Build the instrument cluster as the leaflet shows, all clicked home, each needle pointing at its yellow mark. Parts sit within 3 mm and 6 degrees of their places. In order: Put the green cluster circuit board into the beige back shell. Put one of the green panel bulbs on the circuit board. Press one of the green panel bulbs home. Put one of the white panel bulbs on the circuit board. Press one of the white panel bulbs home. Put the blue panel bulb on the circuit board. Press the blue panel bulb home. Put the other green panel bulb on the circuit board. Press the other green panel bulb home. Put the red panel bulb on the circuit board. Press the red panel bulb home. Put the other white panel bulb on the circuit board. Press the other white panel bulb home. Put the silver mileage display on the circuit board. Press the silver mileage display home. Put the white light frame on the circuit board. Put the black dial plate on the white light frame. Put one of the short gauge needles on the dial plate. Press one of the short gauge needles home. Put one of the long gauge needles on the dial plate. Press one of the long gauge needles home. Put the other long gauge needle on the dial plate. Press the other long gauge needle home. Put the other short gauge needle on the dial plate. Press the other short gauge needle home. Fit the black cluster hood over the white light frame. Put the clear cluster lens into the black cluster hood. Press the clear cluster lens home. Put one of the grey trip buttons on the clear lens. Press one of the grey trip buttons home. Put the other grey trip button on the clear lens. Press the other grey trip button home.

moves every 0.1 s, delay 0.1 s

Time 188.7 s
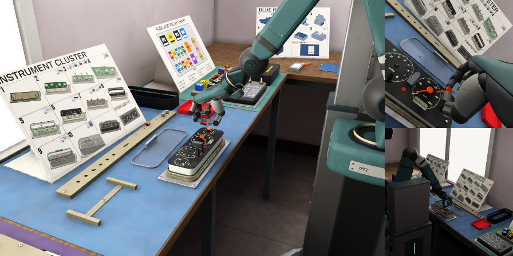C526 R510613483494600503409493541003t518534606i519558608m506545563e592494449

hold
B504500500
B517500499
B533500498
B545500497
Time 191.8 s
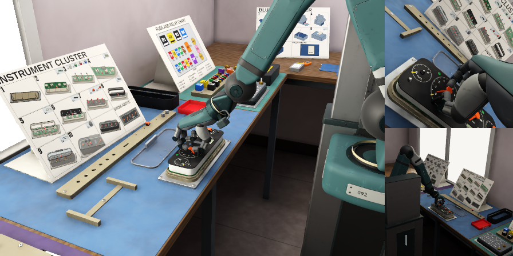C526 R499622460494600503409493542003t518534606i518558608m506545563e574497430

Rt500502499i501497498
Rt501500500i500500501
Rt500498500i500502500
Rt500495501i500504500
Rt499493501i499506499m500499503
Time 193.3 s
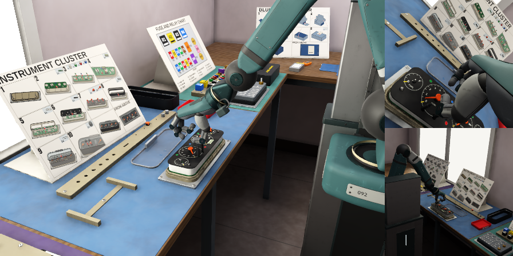C526 R497614461491599505410490541011t518529607i517565608m506543574e578495428

R493513503501500503500
R499509501
R501504500
hold
hold
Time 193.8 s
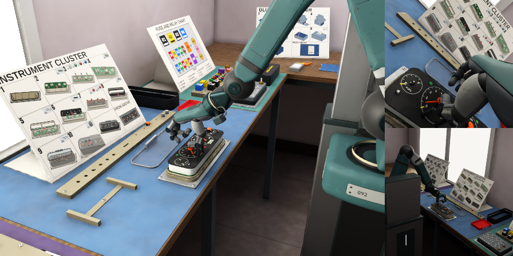C526 R495618462487599506410486541011t518529607i517565608m506543574e574497430

R500500500
R497497499
R493492498500499500500
R488495495500498500500
R483505493500497500500
R484512493500497500500
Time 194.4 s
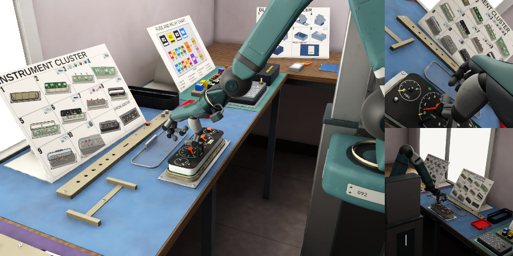C526 R491617461487599505409486540011t518529607i517565608m506543574e572498429

R491514496
R498510498
R501505499
R501501499
R502500499
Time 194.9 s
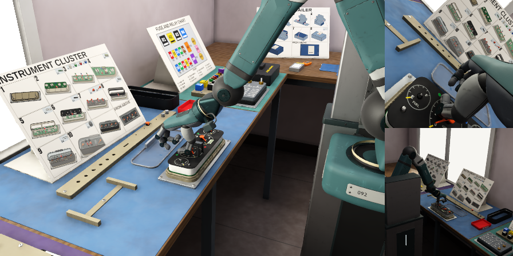C526 R488621459487599505408486538011t518529607i517565608m506543574e568500431

R502500499
R502500499
hold
R501500500
hold
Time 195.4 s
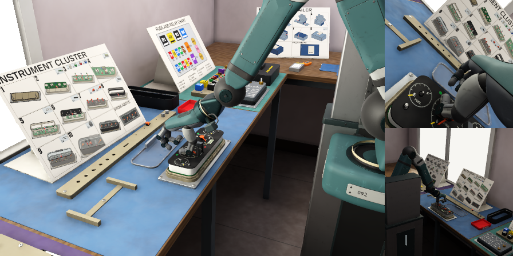C526 R489622459487599505408486538011t518529607i517565608m506543574e568500430

hold
hold
R499495500
R500490500500500499500
R506483500499500498500
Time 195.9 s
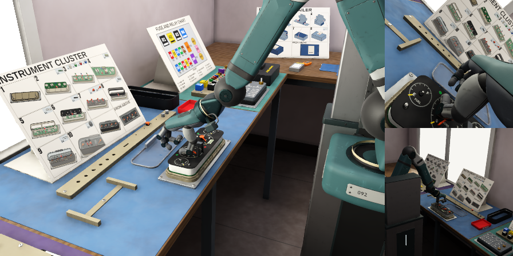C526 R489620459487599505408486538011t518529607i517565608m506543574e570499430

R515479501498501496500
R524489501497503494500
R528504502497503493500
R519514502498502495500
R508515501
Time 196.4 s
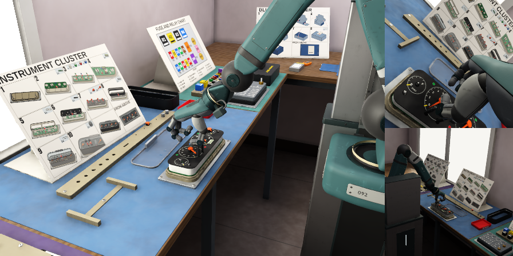C526 R499616459496600502409495541011t518529607i517565608m506543574e578496428

R501511501500500499500
R500507500
R500505500
R500505500
hold
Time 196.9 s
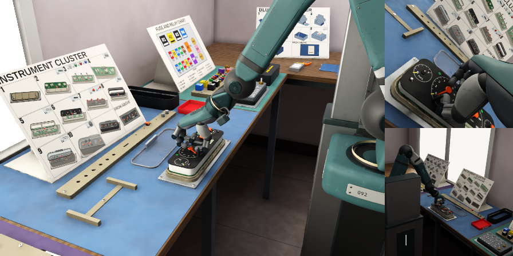C526 R500621459497600502409496541011t518529607i517565608m506543574e574497429

R499501500
R499500500
R499500500
R499500501
R498499501
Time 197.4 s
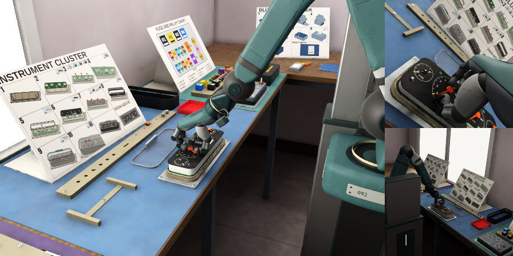C526 R499622459497600502409497541011t518529607i517565608m506543574e574497430

hold
R499500500
hold
hold
hold
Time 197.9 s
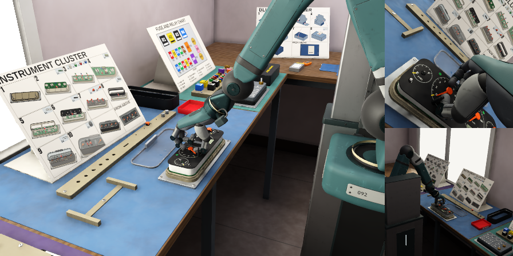C526 R499622459497600502409497541011t518529607i517565608m506543574e574497430

hold
hold
R499500499
hold
hold
R499500500500500500500
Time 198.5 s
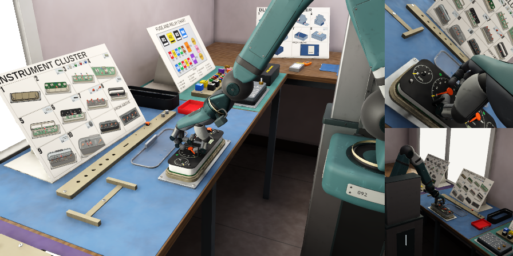C526 R499622459497600501409497541011t518529607i517565608m506543574e573497430

hold
R500500500
hold
hold
R501499500
R502498500
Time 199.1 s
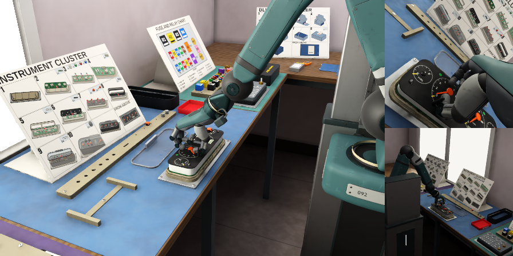C526 R499622459497600501409497541011t518529607i517565608m506543574e573497430

R503495501
R502493501
R501494500
hold
hold
